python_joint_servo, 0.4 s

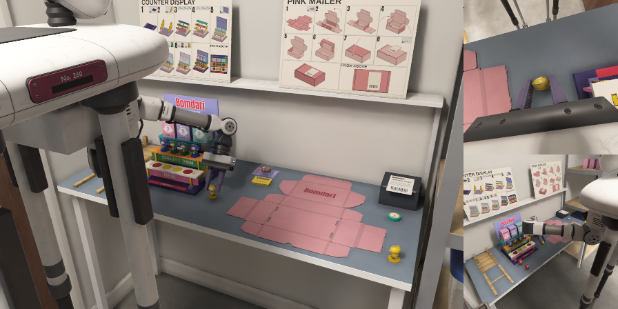R joints -42 94 112 91 63 91 -44, 664 -7 47, -53 0 -85, -1 100 1, 32. Torso joints 679. Base. Camera -387 -659 737, 80 43 -41, 46 -89 -4
arm.servo_j([-0.729, 1.635, 1.954, 1.583, 1.108, 1.588, -0.763])
arm.gripper.move(0.032)
torso.move(0.679)
base.move(0.000, 0.000, 0.000)

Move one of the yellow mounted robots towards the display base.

arm.servo_j([-0.717, 1.620, 1.964, 1.561, 1.120, 1.584, -0.745])
arm.gripper.move(0.030)
